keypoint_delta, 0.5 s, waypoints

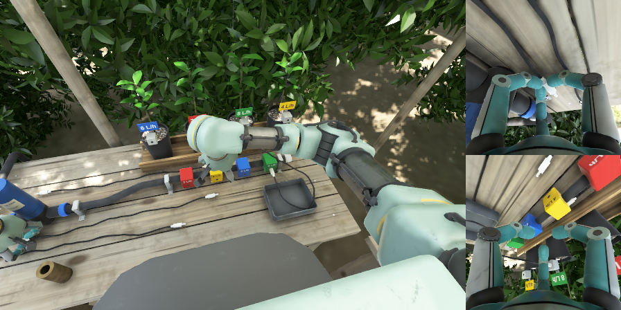R -26 534 391, 8 92 37, -45 -30 84, 31, tips 0 -24 133, 20 12 133, -20 12 133. L -631 669 206, -22 96 15, 17 19 -97, 5, tips 0 15 131, 7 -6 131, -4 -7 131. Base. Camera 683, 0 78 63, 100 0 0

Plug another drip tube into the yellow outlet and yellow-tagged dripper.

R384533487507504443523520463t500500501i500500500m500500500 L490458494501503491498498511t500478485i476515474m521517474 B500500500
